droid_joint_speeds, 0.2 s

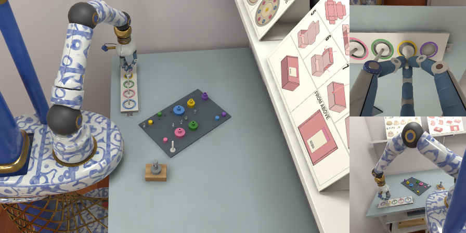R joints -71 44 -4 88 4 48 5, 257 487 72, 0 0 -100, 50 87 0, 3, tips 0 -11 146, 9 4 145, -7 3 146. Torso joints 554. Base. Camera 337 -819 1220, 7 65 -76, 99 -10 0

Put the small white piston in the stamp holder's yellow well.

[0.01, 0.04, 0.01, 0.02, 0.00, -0.06, 0.00, 1.00, 0.000, 0.000, 0.000, 0.000, 0.000, 0.000, 0.000, 0.000, 0.000, 0.000, 0.000, 0.000, 0.00]
